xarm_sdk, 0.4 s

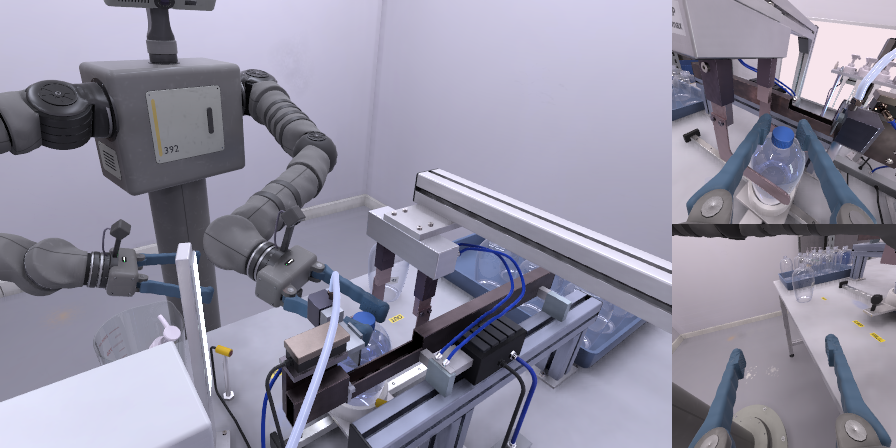R 361 -147 87, 33 89 -31, 94 -35 0, 124. L 751 -104 189, 95 24 -18, 25 -97 1, 40. Camera 1012 -470 564, -60 66 -45, 72 69 5
right.set_servo_cartesian([361.1, -147.0, 87.1, -179.9, -71.7, 69.7])
right.set_gripper_position(850)
left.set_servo_cartesian([751.5, -104.2, 188.9, 177.9, -79.7, 16.4])
left.set_gripper_position(277)

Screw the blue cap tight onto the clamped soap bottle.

right.set_servo_cartesian([361.1, -147.0, 87.2, -179.9, -71.7, 69.7])
left.set_servo_cartesian([749.1, -103.5, 187.8, 178.3, -79.8, 21.0])
left.set_gripper_position(3)
